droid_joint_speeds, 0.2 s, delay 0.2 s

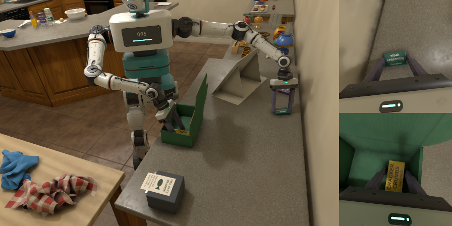R joints 72 4 -94 74 70 -54 8, 499 141 27, 18 41 -89, 91 -41 0, 73. L joints 42 83 -68 50 119 -54 -49, 387 722 23, 32 -3 -95, -8 -100 0, 79. Torso joints 390. Base. Camera 1354 65 781, -81 3 -59, 9 99 -7

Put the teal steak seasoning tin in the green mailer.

[0.22, 0.25, 0.14, 0.42, 0.13, -0.33, 0.12, 0.43, 0.18, 0.53, 0.28, 1.25, -0.70, -0.43, 1.48, 0.42, 0.000, 0.000, 0.000, 0.00]
